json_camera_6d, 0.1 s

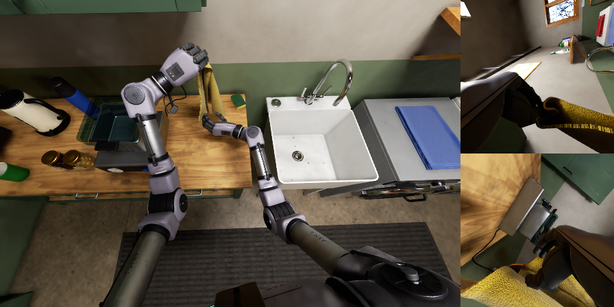R -85 -171 734, -48 -80 37, -88 44 -18, 44, tips 15 17 124, 23 76 125, 5 76 125, -13 76 122, -34 76 110. L -90 -304 505, 38 -75 55, -78 7 63, 0, tips 14 -44 122, 21 -56 126, 5 -55 126, -11 -47 122, -28 -49 110. Base. Camera 1712, 0 -38 -92
{"right": {"position": [-0.085, -0.171, 0.734], "rotation": [0.017, 0.409, 0.912, -0.877, 0.444, -0.183], "gripper": 0.044, "thumb": [0.015, 0.017, 0.124], "index": [0.023, 0.076, 0.125], "middle": [0.005, 0.076, 0.125], "ring": [-0.013, 0.076, 0.122], "little": [-0.034, 0.076, 0.110]}, "left": {"position": [-0.090, -0.304, 0.505], "rotation": [0.507, 0.659, 0.555, -0.776, 0.068, 0.627], "gripper": 0.000, "thumb": [0.014, -0.044, 0.122], "index": [0.021, -0.056, 0.126], "middle": [0.005, -0.055, 0.126], "ring": [-0.011, -0.047, 0.122], "little": [-0.028, -0.049, 0.110]}, "base": [0.000, 0.000, 0.000]}

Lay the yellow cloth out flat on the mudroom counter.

{"right": {"position": [-0.085, -0.171, 0.734], "rotation": [0.017, 0.409, 0.912, -0.877, 0.444, -0.183], "gripper": 0.032, "thumb": [0.015, 0.024, 0.124], "index": [0.022, 0.069, 0.125], "middle": [0.005, 0.069, 0.125], "ring": [-0.012, 0.069, 0.122], "little": [-0.033, 0.070, 0.110]}, "left": {"position": [-0.090, -0.305, 0.505], "rotation": [0.507, 0.659, 0.556, -0.776, 0.068, 0.627], "gripper": 0.000, "thumb": [0.022, -0.083, 0.095], "index": [0.019, -0.026, 0.111], "middle": [0.005, -0.038, 0.117], "ring": [-0.011, -0.047, 0.122], "little": [-0.029, -0.048, 0.110]}, "base": [0.000, 0.000, 0.000]}
